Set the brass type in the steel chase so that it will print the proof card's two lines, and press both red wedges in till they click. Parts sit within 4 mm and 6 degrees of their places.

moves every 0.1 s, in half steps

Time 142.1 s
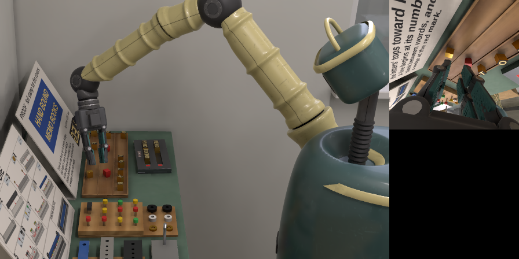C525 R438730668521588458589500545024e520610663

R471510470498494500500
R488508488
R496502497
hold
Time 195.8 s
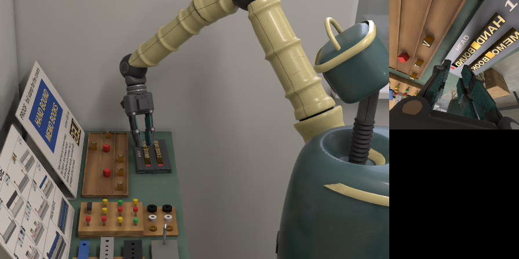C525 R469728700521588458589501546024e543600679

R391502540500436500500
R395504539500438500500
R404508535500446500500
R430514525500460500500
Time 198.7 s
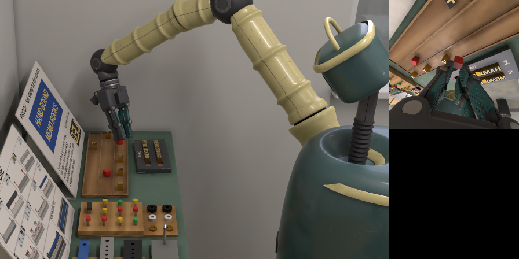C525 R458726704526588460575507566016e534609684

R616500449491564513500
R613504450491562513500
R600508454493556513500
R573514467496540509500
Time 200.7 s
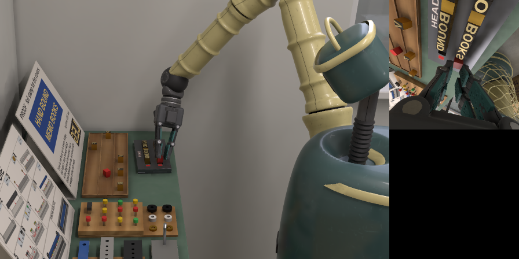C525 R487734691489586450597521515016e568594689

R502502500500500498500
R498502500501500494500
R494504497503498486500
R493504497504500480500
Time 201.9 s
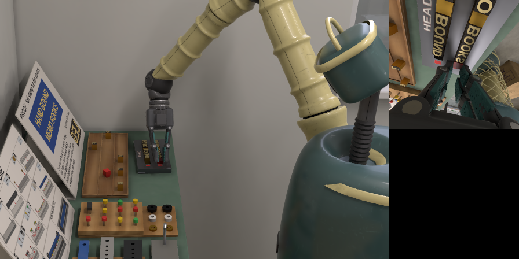C525 R486737690507588453599500516016e550595678

R500512500
R500508500
R498504500
R498498500
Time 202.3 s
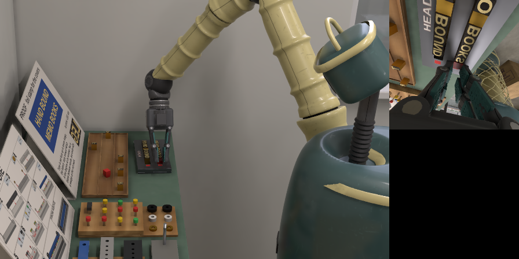C525 R486737690507588453599500516016e551595678

R498496500
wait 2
R500496498
R500498498500500502510
R500498498500500500508
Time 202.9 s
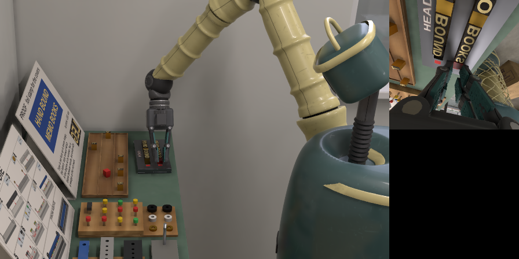C525 R486737690507588453599500516021e551595678

R500498498500500500500
hold
hold
R500494500
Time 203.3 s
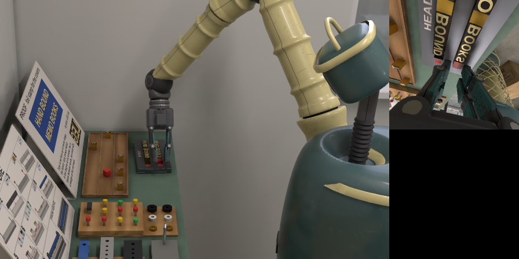C525 R486737690507588453599500516024e551595678

R500488500
R500480500
R498476498500502500500
R485472491500510500500
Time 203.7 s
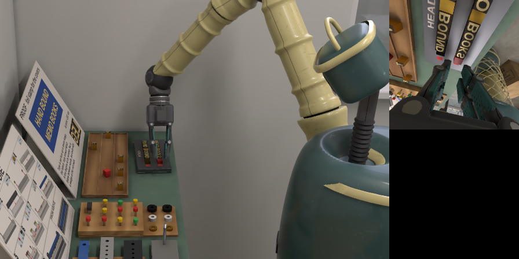C525 R485732690506588453599500514024e553593675

R469474482500520500500
R437480468500540500500
R411488455500560500500
R396496448500572500500
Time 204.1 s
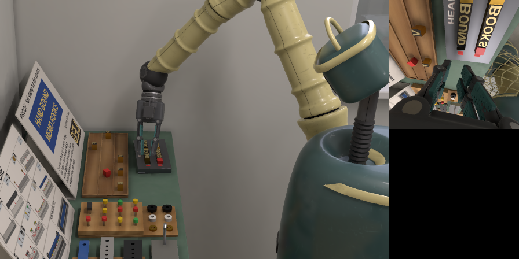C525 R473729684494588453599500486024e550591668

R388498446500576502500
R392502449500576502500
R403506453500570502500
R429510466500552502500
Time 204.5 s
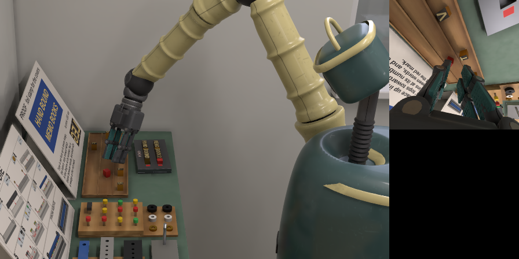C525 R448729671469588465574499433024e538592651

R455514479502532502500
R479510492502516502500
hold
R502498500500500502500
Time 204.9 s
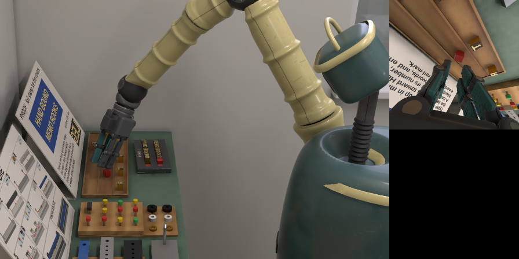C525 R444731670465588468567500425024e537592649

hold
R500502500
R500508498
R500516498
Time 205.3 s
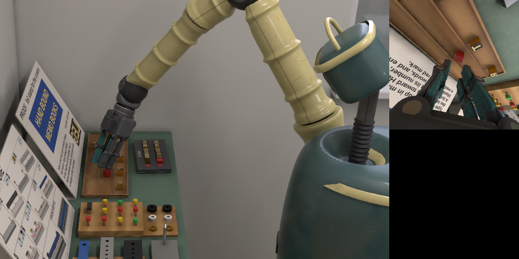C525 R444732670465588468567500426024e537592650

R500520500
R500520500
R500514498
R500508498500500500476
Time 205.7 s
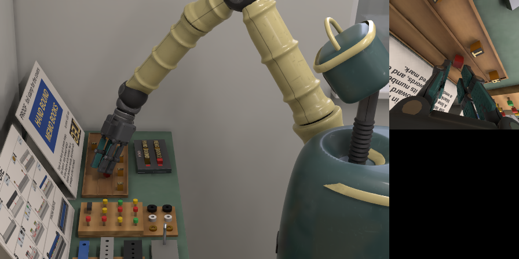C525 R444736670465588468567500426024e535594652

hold
hold
hold
hold
R500492500
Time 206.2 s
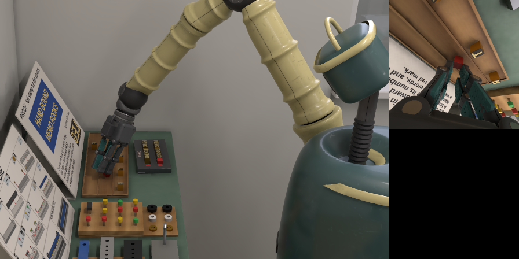C525 R444736670465588468567500426016e535594653

R500482500
R502470500
R504462501500498500500
R515462507498486498500
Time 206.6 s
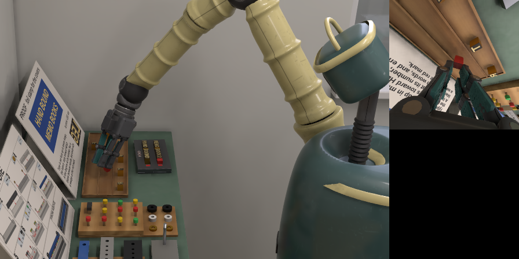C525 R445729670466588467568500427016e539591650

R531468518495468495500
R562482538492440490500
R589496556489416484500
R604506562492404478500
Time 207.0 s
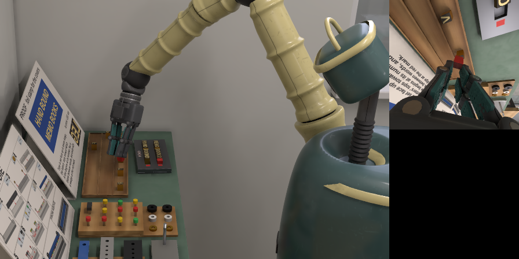C525 R457726677487588453591492460016e541593661

R601510560496406477500
R575514545497428481500
R548518527500454488500
R524514513501476494500
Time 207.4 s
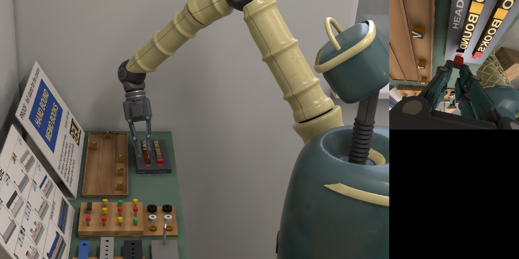C525 R474729688523586454597481512016e538598668

hold
hold
hold
hold
hold
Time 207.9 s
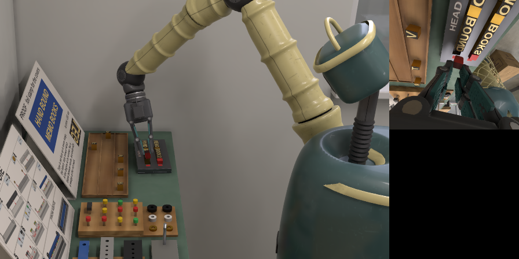C525 R475730688525586456597480515016e537599668

R500502500
hold
hold
hold
R502500498
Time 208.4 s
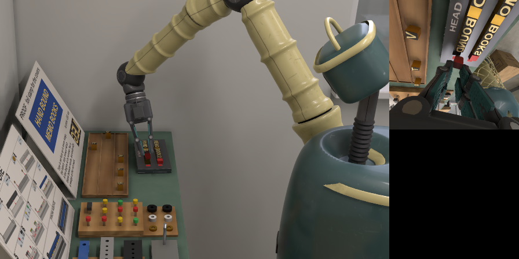C525 R475730688525586456597480515016e537599668

R502504498
R500508500
R498510500
R500510502
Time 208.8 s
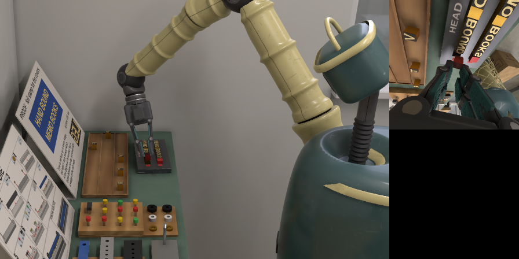C525 R475732688525586455597479515016e536600669

R500510502
R500510502
R500508502
R500506500
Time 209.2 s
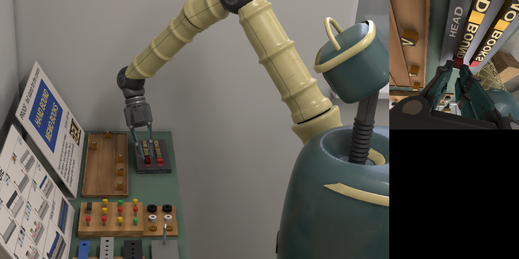C525 R475734689525586455597480515016e535601670

R498506500
hold
R498502498500500502500
R500502498501500506500
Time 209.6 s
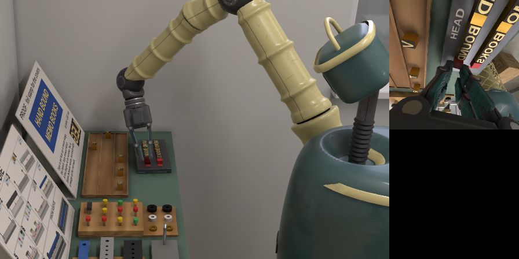C525 R475735689524586455597481515016e535601670

R504504501499500514500
R506504501496500520500
R508506501496500522500
R508506500496500520500
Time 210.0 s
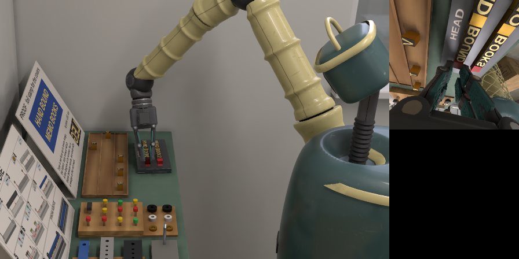C525 R476736689512588453599495516016e545599678

R506506499497500514500
R504508501500500508500
R502512500
R500516500
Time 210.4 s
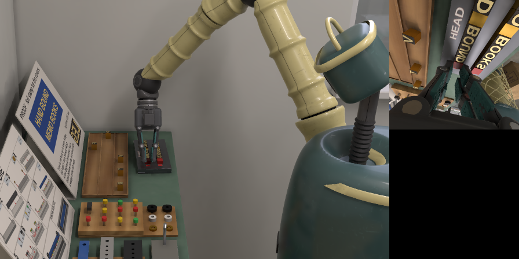C525 R477737689506588453599501516016e547598679

R500518500
hold
R502514500
R502510500
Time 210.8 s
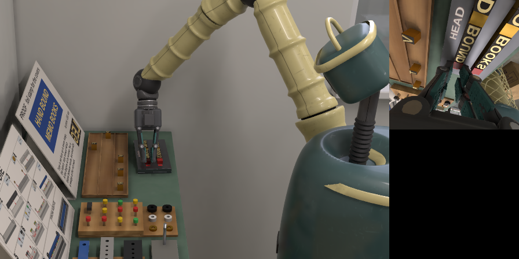C525 R477737689507588453599501516016e547598679

R502506500
R502500500
R502498500
hold
hold
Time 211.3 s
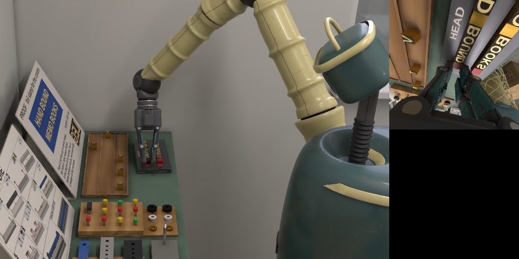C525 R477737689507588453599501516016e547598679

hold
R500498500500500500510
R500498500500500500508
hold
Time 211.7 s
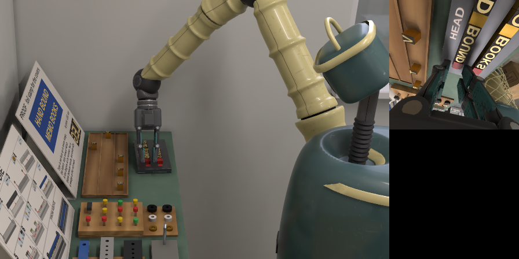C525 R477737689507588453599501516024e547598679

hold
hold
R500494500
R500486500
R500476498
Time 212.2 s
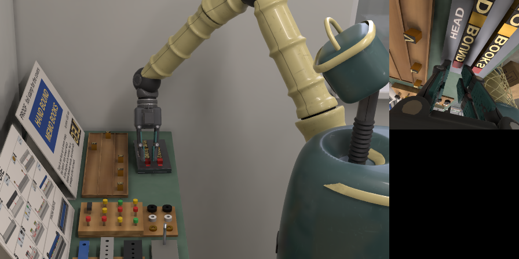C525 R477735689507588453599501516024e548597679

R502466500
R502454509
R502440523500500500540
R504424543500500500540
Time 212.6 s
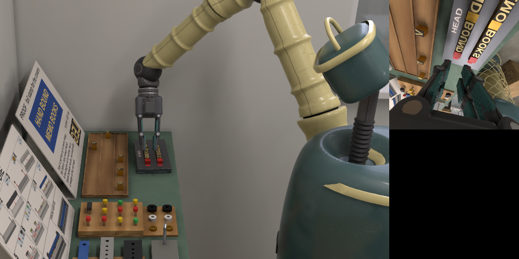C525 R477725691507588453599501516026e552594676

R508412563500500500540
R509412573500500500540
R509422571500500498540
R506452552498500498533
